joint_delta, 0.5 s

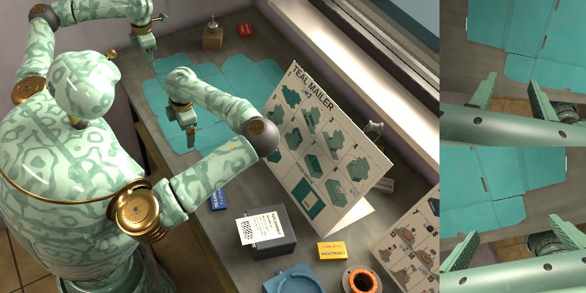R joints 118 16 -97 113 129 -93 141, 401 4 98, 1 8 -100, -31 -95 -8, 110. L joints 113 61 -95 101 136 -112 59, 509 321 103, -2 -7 -100, -31 -95 7, 50. Torso joints 234. Base. Camera -88 -685 1116, 41 44 -80, 73 -68 0

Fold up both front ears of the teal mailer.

R426499453501389540495443 L398499502516382606457500 B500500500
